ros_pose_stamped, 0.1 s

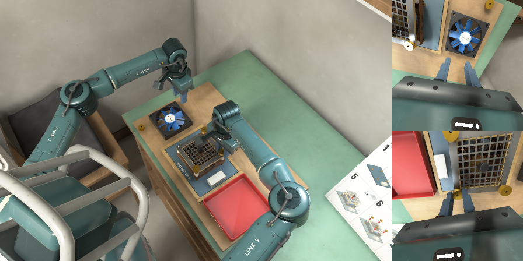R 522 -56 909, 0 1 -100, 29 96 0, 22. L 614 165 960, 0 -1 -100, 38 92 0, 34. Base. Camera 39 -272 1854, 45 30 -84, 51 -86 -3
right_pose: {position: {x: 0.5217, y: -0.0555, z: 0.9095}, orientation: {x: -0.147, y: -0.989, z: -0.003, w: 0.003}}
right_gripper: {position: 0.0216}
left_pose: {position: {x: 0.6138, y: 0.1649, z: 0.9601}, orientation: {x: 0.194, y: 0.981, z: -0.002, w: 0.002}}
left_gripper: {position: 0.0337}
base: {forward: 0.0000, left: 0.0000, turn_left: 0.000}

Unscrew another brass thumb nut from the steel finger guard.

right_pose: {position: {x: 0.5212, y: -0.0564, z: 0.9075}, orientation: {x: 0.114, y: -0.994, z: -0.002, w: 0.003}}
right_gripper: {position: 0.0172}
left_pose: {position: {x: 0.6137, y: 0.1644, z: 0.9594}, orientation: {x: 0.194, y: 0.981, z: -0.002, w: 0.002}}
base: {forward: -0.0002, left: -0.0001, turn_left: 0.000}
